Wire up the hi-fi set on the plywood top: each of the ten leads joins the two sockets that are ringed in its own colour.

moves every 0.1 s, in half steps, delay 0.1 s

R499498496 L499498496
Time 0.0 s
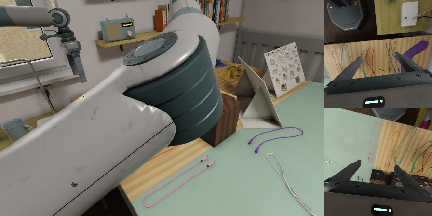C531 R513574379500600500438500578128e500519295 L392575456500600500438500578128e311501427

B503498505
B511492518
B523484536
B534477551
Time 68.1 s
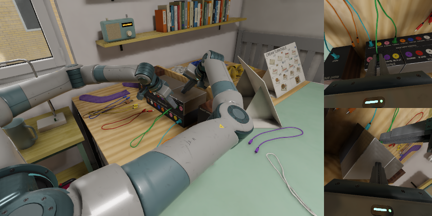C531 R521605462461575553419444518000e538572344 L508617445545582535439499579010e395566439

hold
hold
L496502498498500501511
hold
hold
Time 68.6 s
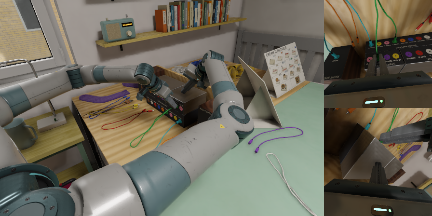C531 R521605462460575553419444519000e538572344 L508617445545582536439500579010e394567439

hold
R494532499 L497494499
R494514499 L488480493
R493492507496500498500 L472470497500504500500
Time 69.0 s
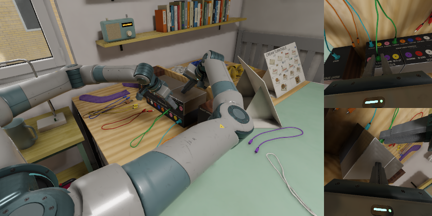C531 R520605462460575553419444518000e538572344 L507617445545582535439500579021e394566439

R486468519501500497500 L450470507500510500500e445484518
R476452547512502497500 L432488528500518500500e419496523
R459444578524504493500 L422516552499526498500e399508525
R448454602533506492500 L420540571499530498500
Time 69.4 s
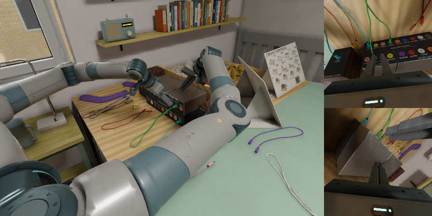C531 R518601467461574555419445518004e536569346 L499613447547582532444500583021e386564442

R444462617539508491500 L420554582499532498500
R446476618538508492500 L422556586500532500500
R451496610532506493500 L424556584500532500500
R460518587521504496500 L425556582500532500500
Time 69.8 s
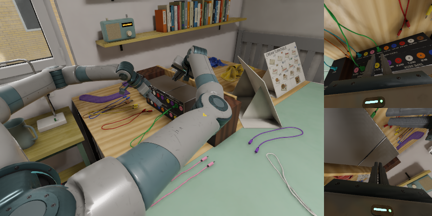C531 R509595486467563570416446510004e528570354 L486622461552582523460500592021e368568445

R472536559 L425554582500532500500
R486544533 L430550576502530499500
R494542513 L440542564502526499500
R498534501 L456532546502520499500e479514497
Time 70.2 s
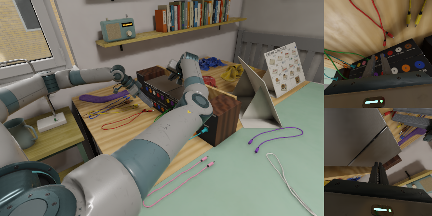C531 R505601497469559574416447507004e517572362 L474631475556582512478501597021e355574445

R499528496 L471520529e492508498
R501522494 L482510517501506502500
R501522494 L491504508501504502500
R501528494 L494504506
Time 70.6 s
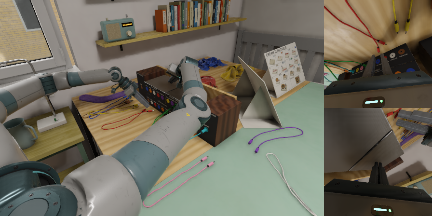C531 R505604498469558575416447507003e516575362 L469635480557582508485500599021e351575444

R499536496
R499540496
hold
hold
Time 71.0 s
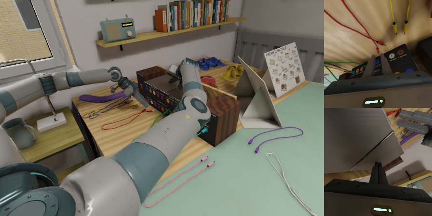C531 R505604498469556577416446505001e516576362 L468635481557582508486500599021e351576444

hold
hold
L506518501
L509534506500502500500
L513550506
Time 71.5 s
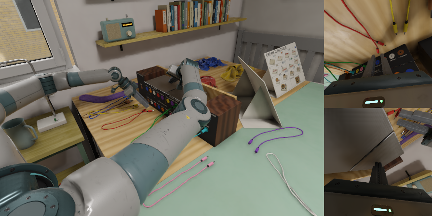C531 R505604498469556577416446505000e516577362 L468635481557582508486500599021e351576444

L513552506
L511540502
L506528501
hold
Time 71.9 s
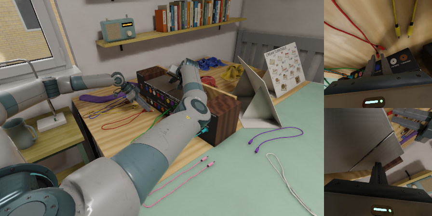C531 R505604498469556577416446505000e516577362 L470644482557582507487500599021e354581443

hold
hold
L503500501500500500479
hold
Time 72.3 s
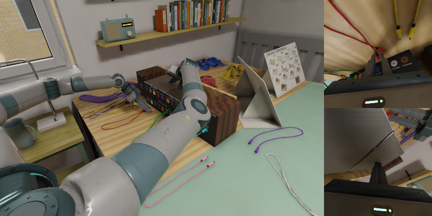C531 R505604498469556577416446505000e516577362 L470645482557582508487500599021e354582443

hold
L500500500
hold
hold
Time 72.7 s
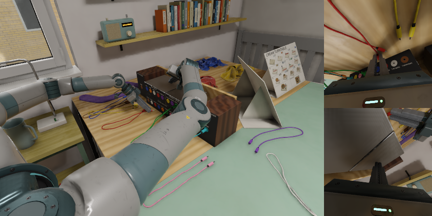C531 R505604498469556577416446505000e516577362 L471645482557582508487500599010e355582443

hold
hold
L492488498
L483472497500498500500
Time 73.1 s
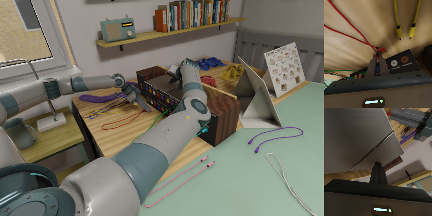C531 R505604498469556577416446505000e516577362 L470645482557582508487500599010e354582443

L481452493500494500500
L485440488500488500500
L499436484498478501500e486462504
L509438482498466501500e499460506
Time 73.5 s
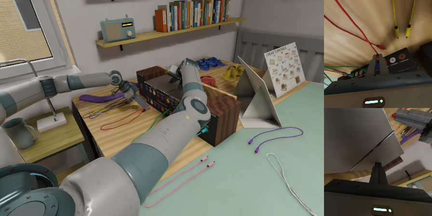C531 R505604498469556577416446505000e516577362 L468639481557582510484500599010e350578444

L520438479498460501500e514456507
L525438476500456500500
L528438477500456500500
L527440479500458500500
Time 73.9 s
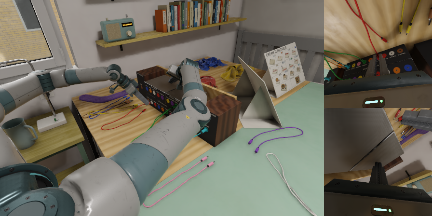C531 R505604498469556577416446505000e516577362 L469629478554582519466500594010e351571445

L529448486500462500500
L529458490500470500500
L529474500500480500500
L524490508
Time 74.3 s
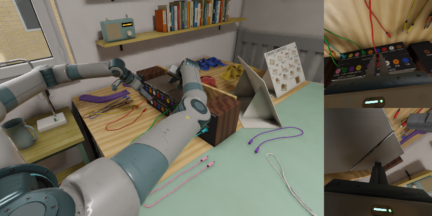C531 R505604498469556577416446505000e516577362 L474619474548582532445500583010e358567445

L517500511
L511502509
hold
hold
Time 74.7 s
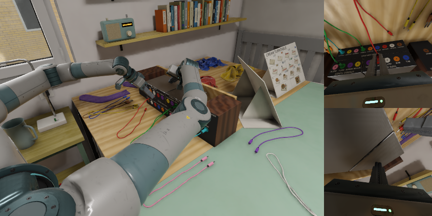C531 R505604498469556577416446505000e516577362 L478617475546582535440500580010e362566445

hold
hold
hold
hold
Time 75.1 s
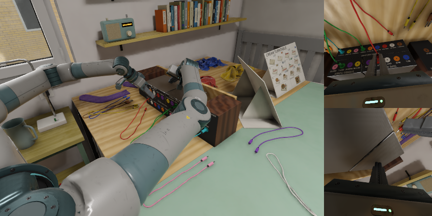C531 R505604498469556577416446505000e516577362 L478617475546582535440500580010e363566445

hold
L507502500
L514504503
L517504503
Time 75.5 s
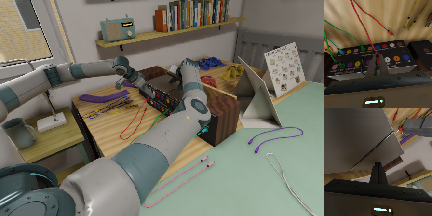C531 R505604498469556577416446505000e516577362 L478617475546582535440500580010e363566445

L516502506
L514500507
L514500510
hold
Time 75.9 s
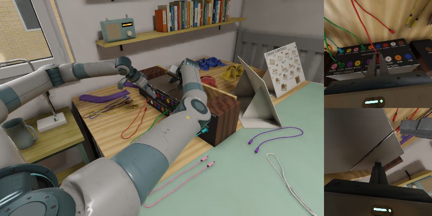C531 R505604498469556577416446505000e516577362 L481617476546582535440500580010e365566445

L506500506502500499500
hold
hold
hold
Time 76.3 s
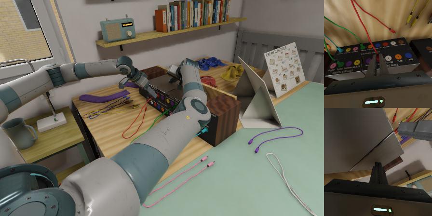C531 R505604498469556577416446505000e516577362 L481617477546582535440500580010e366566445

L509500506
L515500512
L520500516
L521502517
L519502514
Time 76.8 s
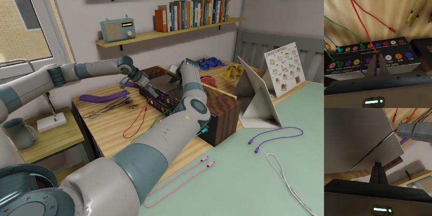C531 R505604498469556577416446505001e516577362 L482617478546582535440500580010e368566445

L516502513
R497540495491500501500 L506502506
L496502498
L495502496
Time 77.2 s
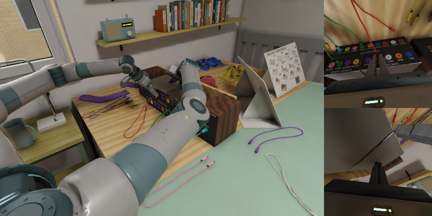C531 R505604498469556577416447505001e516577362 L483617478545583534440500580010e369566445

hold
hold
L498500497
hold
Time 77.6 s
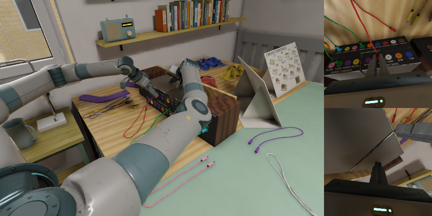C531 R505604498469556577416446505000e517577362 L483617478546581536440499580010e368567445

hold
L500500500500500500500
hold
hold
hold
L500500500
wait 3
L500500500500500500511
hold
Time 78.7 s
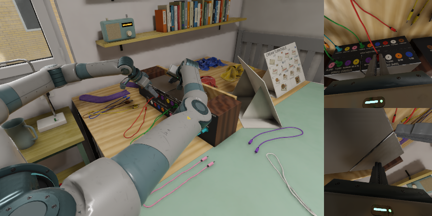C531 R505604498469556577416446505000e517577362 L483617478546581536440499580010e367567445

hold
hold
L499498498
L490484492498500501500
L477470484498496501500
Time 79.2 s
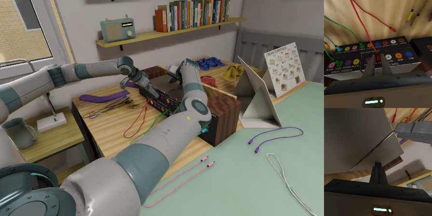C531 R505604498469556577416446505000e517577362 L483617478546581536440499580021e367567445

L463462474498484501500
L454466468498466501500
L451478470498440501500
L453492473500422500500
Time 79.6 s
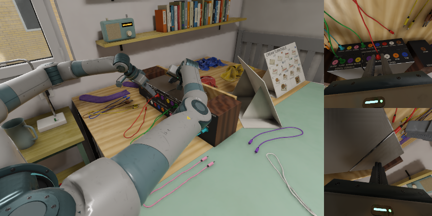C531 R505604498469556577416446505001e517577362 L478612474543582539434500575021e364564445

L456504477500410500500e566490494
L456510477500406500500
L458512480498410501500
L462514482499422503500
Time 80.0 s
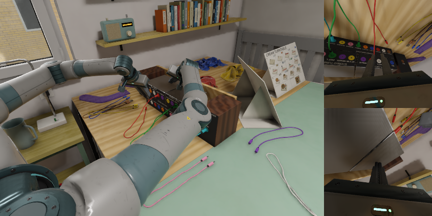C531 R505604498469556577416446505000e517577362 L470611470521582554407501536021e372562445

L473520492499450503500
L483522499
L490520507500492500500
L494514506
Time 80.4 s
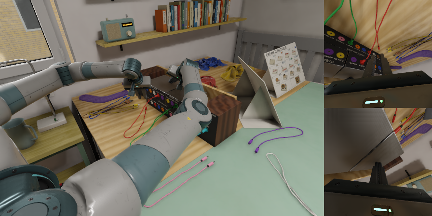C531 R505604498469555577416446505000e517577362 L465613468501582557400500502021e380564443

hold
L501504502
hold
hold
hold
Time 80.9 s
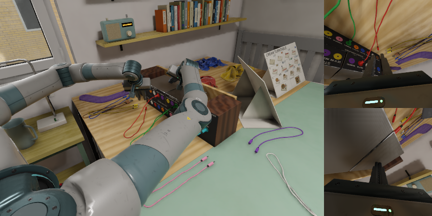C531 R505604498469556577416446505000e517577362 L464616468500582557400500500021e380565443

L501516512
L501534523
L501558540
L501572552e496532498
L501582559e498536497
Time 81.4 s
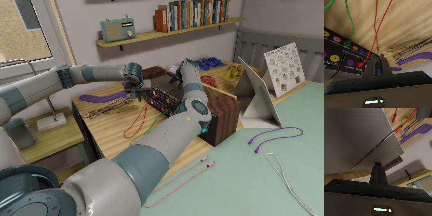C531 R505604498469556577416446505000e517577362 L464620471500582557400500500021e380568443

L501586559e499536496
L500584558
L502578554
L501566548
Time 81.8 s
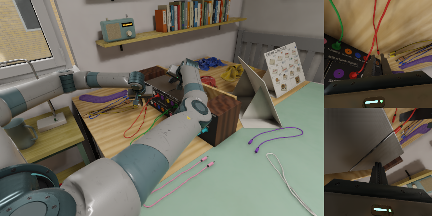C531 R505604498469556577416446505000e517577362 L464634481500582557400500500021e379574443

L501554538
L501536526
L501522516
hold
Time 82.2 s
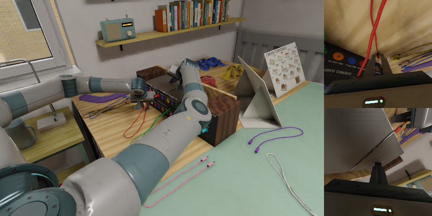C531 R505604498469556577416446505000e517577362 L464644488500582557400500500021e380579442

L501504502
hold
L500502500500500500479
hold
